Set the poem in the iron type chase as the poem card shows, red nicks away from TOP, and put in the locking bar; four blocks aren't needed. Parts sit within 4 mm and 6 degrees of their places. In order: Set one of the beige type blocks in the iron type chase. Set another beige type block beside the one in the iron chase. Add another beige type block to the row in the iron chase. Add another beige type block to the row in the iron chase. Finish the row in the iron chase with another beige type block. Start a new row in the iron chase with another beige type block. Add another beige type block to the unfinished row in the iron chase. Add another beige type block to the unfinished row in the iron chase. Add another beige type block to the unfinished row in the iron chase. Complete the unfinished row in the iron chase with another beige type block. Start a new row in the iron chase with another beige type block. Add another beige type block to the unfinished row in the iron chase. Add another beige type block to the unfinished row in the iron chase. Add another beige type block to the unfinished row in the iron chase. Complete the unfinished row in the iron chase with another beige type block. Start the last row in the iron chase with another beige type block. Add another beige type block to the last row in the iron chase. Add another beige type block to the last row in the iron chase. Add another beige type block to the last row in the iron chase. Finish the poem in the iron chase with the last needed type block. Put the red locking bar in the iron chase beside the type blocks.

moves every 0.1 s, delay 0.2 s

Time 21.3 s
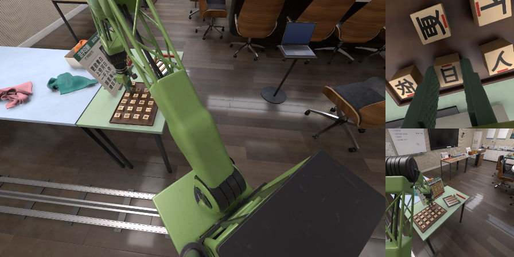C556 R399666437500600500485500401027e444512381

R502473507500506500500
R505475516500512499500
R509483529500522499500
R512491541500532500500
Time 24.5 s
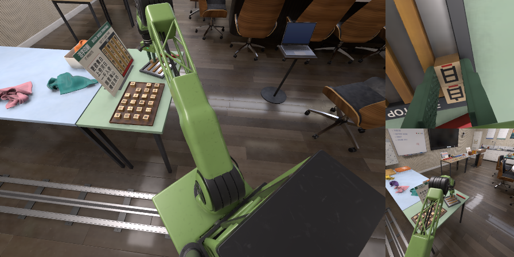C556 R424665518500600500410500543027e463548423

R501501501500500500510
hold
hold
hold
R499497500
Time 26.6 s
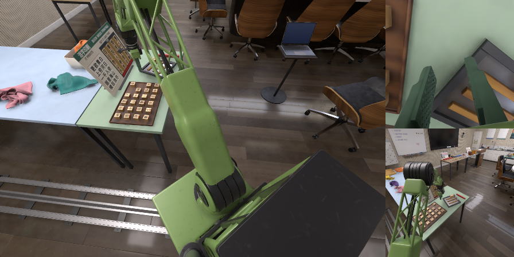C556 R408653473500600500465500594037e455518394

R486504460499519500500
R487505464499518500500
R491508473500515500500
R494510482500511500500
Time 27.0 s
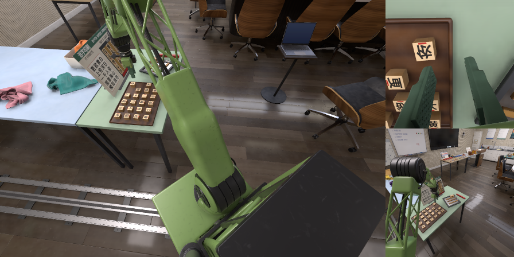C556 R402655454500600500494500600037e450513386

R497507492499506500500
R499502497
hold
hold
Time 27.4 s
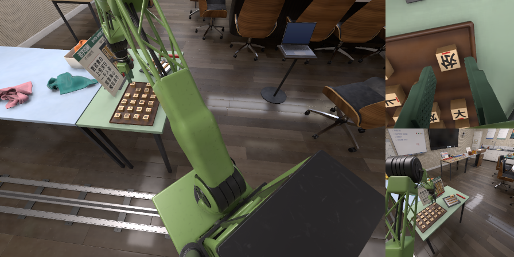C556 R401657451500600500502500600037e449513384

R500509500
R500517499
R500519499
R500514499
R500510500
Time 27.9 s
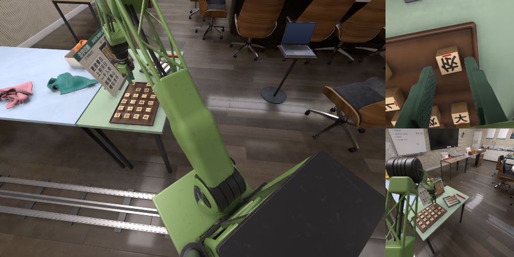C556 R401663451500600500502500600037e447515386

R500508500
hold
R500501500
hold
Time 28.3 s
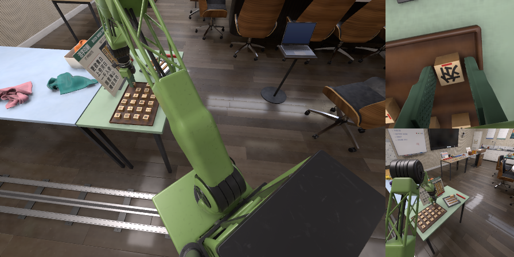C556 R401666451500600500502500600037e446517388

hold
R500500500500500500483
hold
hold
hold
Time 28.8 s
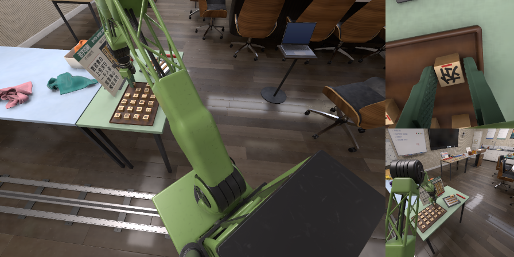C556 R401666451500600500502500600028e446517388

hold
hold
R500494500500500500504
R500483500
R501475503501498500500
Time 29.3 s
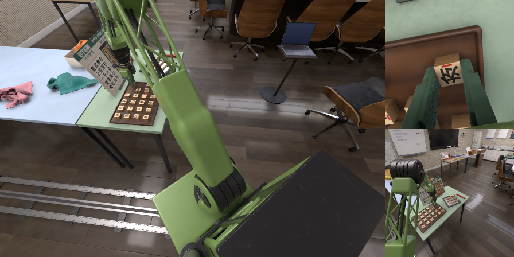C556 R401665451500600500502500600027e446517387

R503474509500494500500
R506479519500489500500
R509488528500484500500
R511495534500482500500
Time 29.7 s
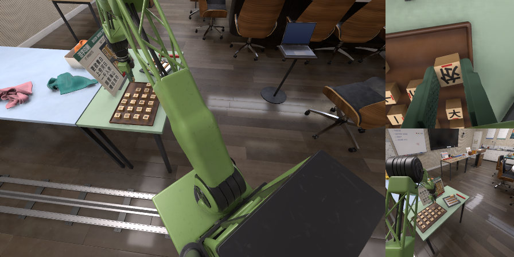C556 R402655455500600500493500600027e450513385

R512497536500481500500
R512497537500481500500
R511497537500481500500
R512500537500481500500
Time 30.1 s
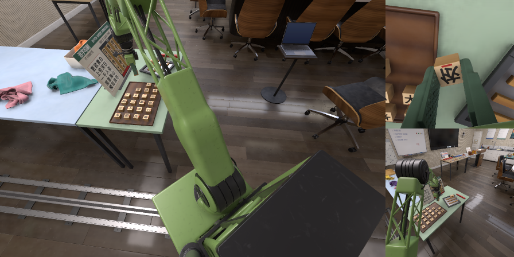C556 R407653470500600500466500594027e454517393

R512500536501481500500
R512500536501481500500
R511501536500481500500
R511502536500481500500
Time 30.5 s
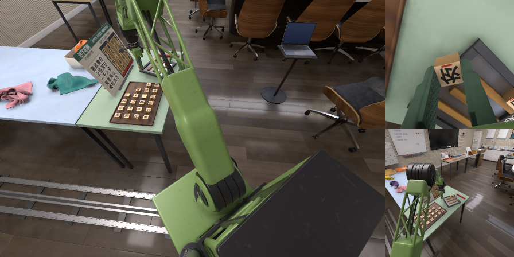C556 R413653487500600500438500579027e457524401

R512503536500481500500
R512504536500481500500
R512505536501481500500
R510507532501484501500
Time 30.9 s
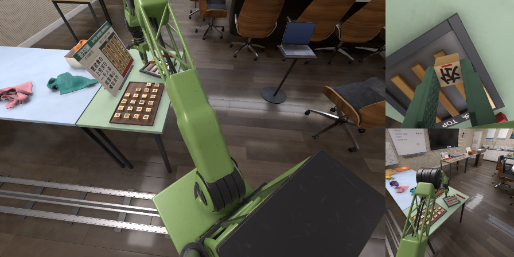C556 R417654501500600499421501561027e460533411

R507509523500487500500
R504508514500492500500
hold
R501500500501499500500
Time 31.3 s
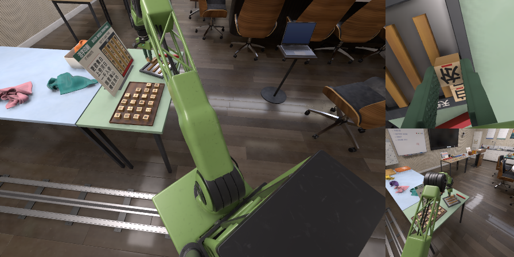C556 R420657511500600499410500544027e462541417

hold
R500500500
R499501500
R500506500
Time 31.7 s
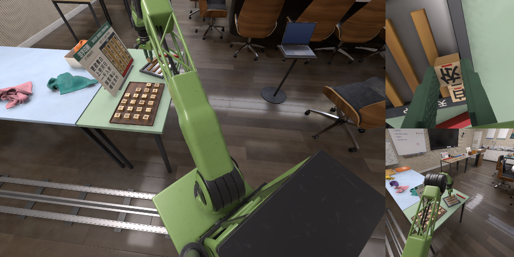C556 R421657511500600500410500543027e462540417

R500511500
R500512501
R500512500
R500511500
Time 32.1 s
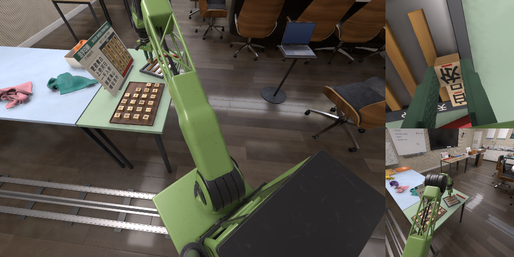C556 R421661511500600500410500543027e462542418

R501508500
R501506501
R501504501
R500502502
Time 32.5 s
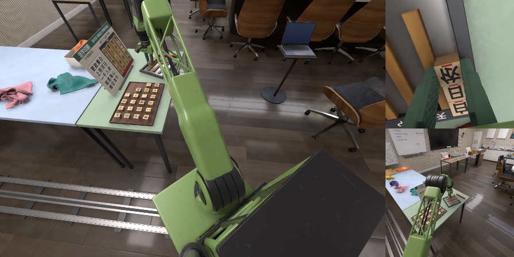C556 R421665511500600500410500543027e461544419

R500501502
hold
hold
R500501501500500500510
hold
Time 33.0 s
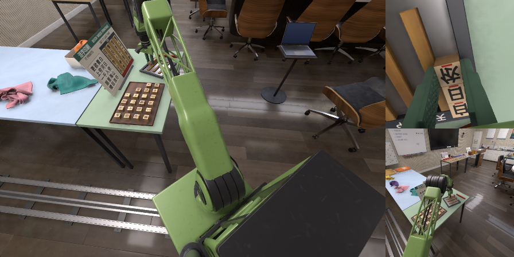C556 R421665512500600500410500544027e461545420

hold
hold
R500494500
R500483500
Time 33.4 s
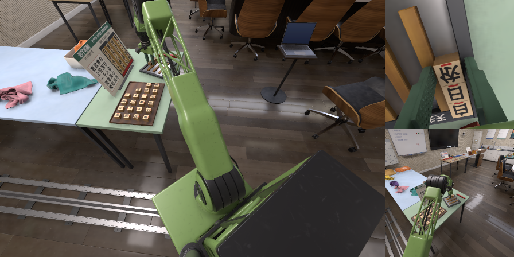C556 R421665512500600500410500544037e461545420

R500475496500497500500
R499474489500492500500
R498481479500485500500
R497487466500477500500
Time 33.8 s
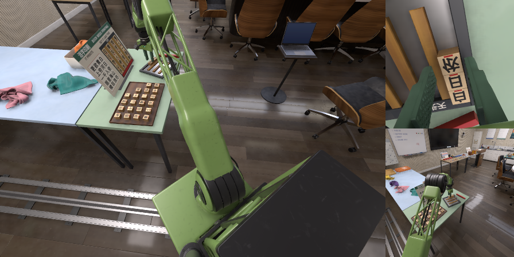C556 R421657510500600500408500539037e462539416

R496494454500473500500
R494496446500472500500
R494497442500471500500
R494498441499471500500
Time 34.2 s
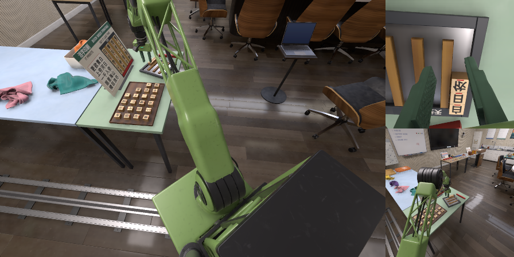C556 R418653489500600501400500497037e461525405

R495498441499471500500
R494499441499471500500
R494499440499471499500
R494500440500471499500
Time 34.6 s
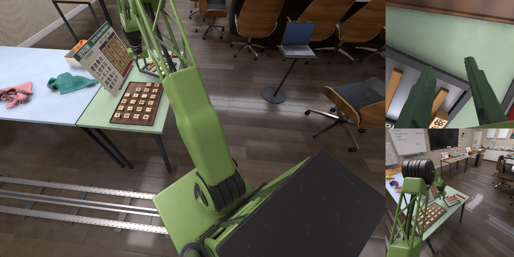C556 R416652463499600500411500455037e459512391

R494501440500471500500
R495502441499472500500
R494503441499472500500
R494502441499471500500
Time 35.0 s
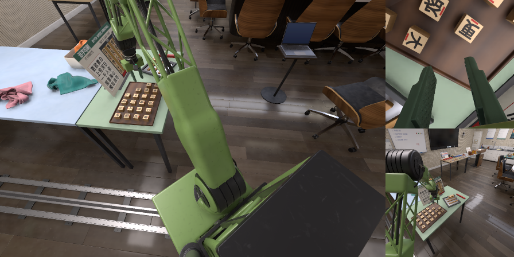C556 R413653438500600500437500422037e457503378

R495503444499471499500
R495505450499471499500
R496507460499475500500
R498508473500482500500
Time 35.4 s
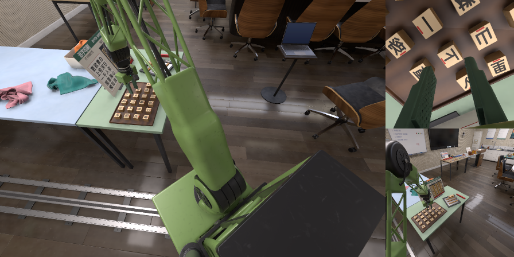C556 R411655415500600500475500403037e453497366

R499507485500489500500
R499504494
R500501499499499500500
hold
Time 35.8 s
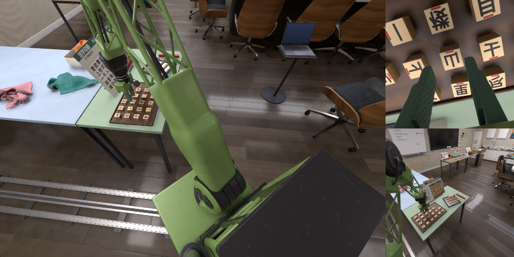C556 R411657410500600500489500401037e451496363

R500500500
R500505499
R499513499
R499518499
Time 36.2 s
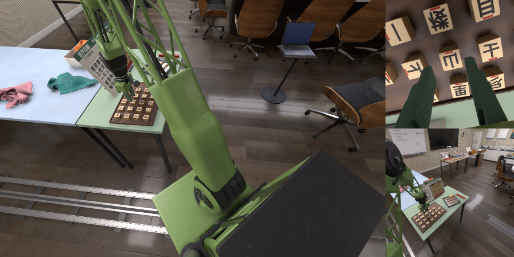C556 R410658410500600500489500401037e451496364

R499517500
R500513500
R500509500
R500505500
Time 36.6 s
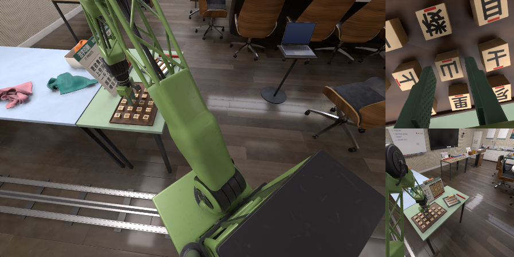C556 R410665409500600500489500401037e448500367

hold
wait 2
R500500500500500500483
hold
hold
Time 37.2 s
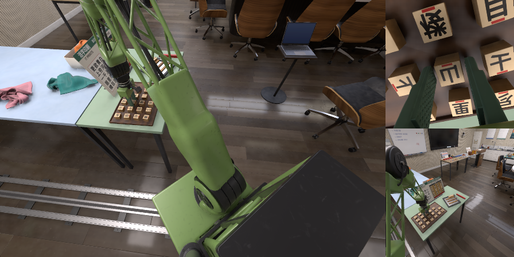C556 R410666409500600500489500401037e447501368

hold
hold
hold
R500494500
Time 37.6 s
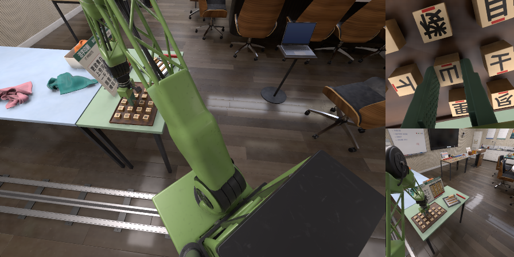C556 R410666409500600500489500401027e447501368

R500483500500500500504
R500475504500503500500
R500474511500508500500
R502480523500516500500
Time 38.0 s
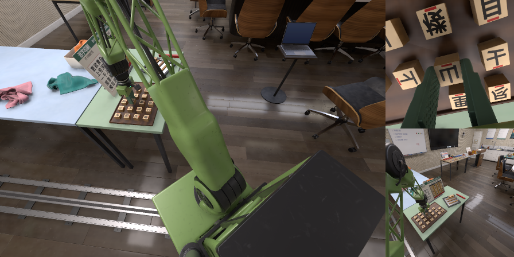C556 R410660410500600500487500401028e450498365

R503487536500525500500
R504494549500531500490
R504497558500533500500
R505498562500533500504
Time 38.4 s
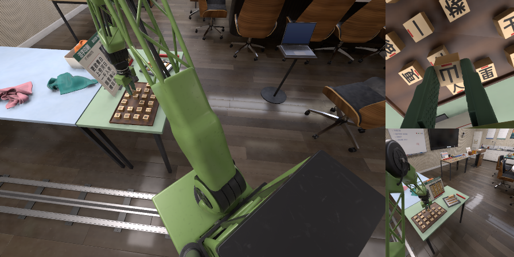C556 R411653424500600500455500411027e454498369

R504498564501533500500
R504499563501533500500
R504500563501533500500
R505501563501532500500
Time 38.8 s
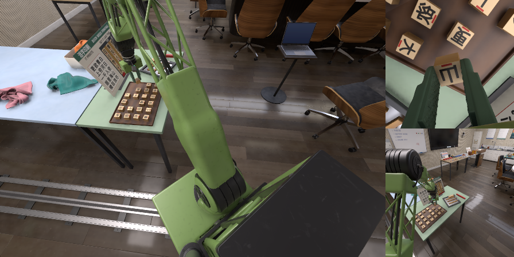C556 R414652454500600499415500448027e457507383

R505502563501532500500
R504502563501533500500
R504503564501533500500
R504504560501533500500
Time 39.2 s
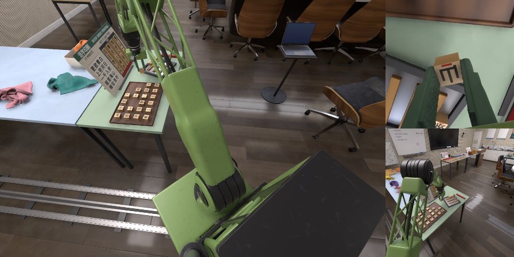C556 R416653481500600499400500494027e459519398

R504505554501533500500
R503507542501528501500
R502510529501520501500
R501508516500512500500
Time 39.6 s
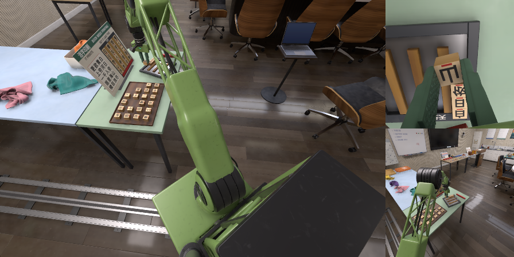C556 R417655500500600500406500533027e460533411

R499505506
hold
R500499500501500500500
R500500500
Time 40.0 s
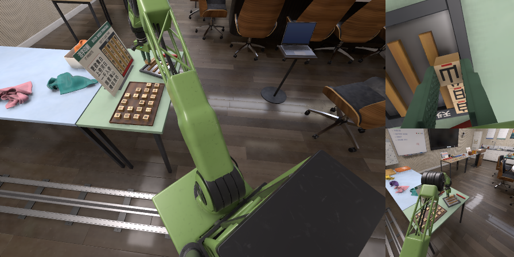C556 R418657505500600500410500543027e460537414

hold
R500502500
R500505500
R500509500
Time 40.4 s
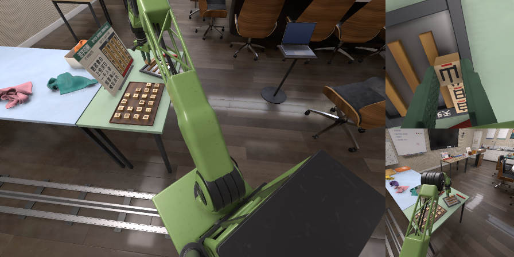C556 R418657505500600500410500544027e460537414

R500512500
R500512500
R500511500
R500508501
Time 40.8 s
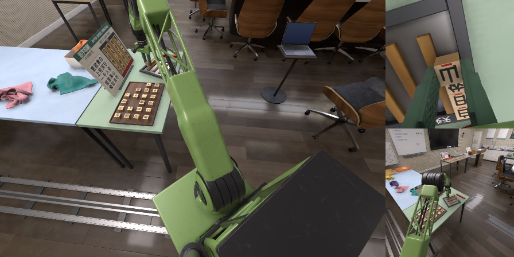C556 R418662505500600500410500544027e460539415

R500506501
R500503501
R501502501
hold
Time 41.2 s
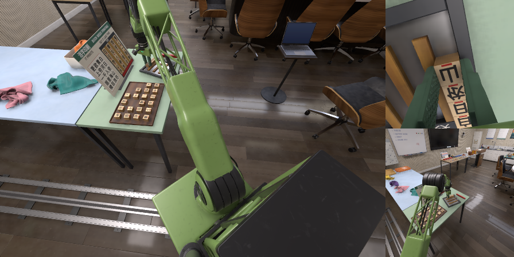C556 R418665505500600500410500544027e459540416

R500500501
hold
hold
R500500501500500500510
hold
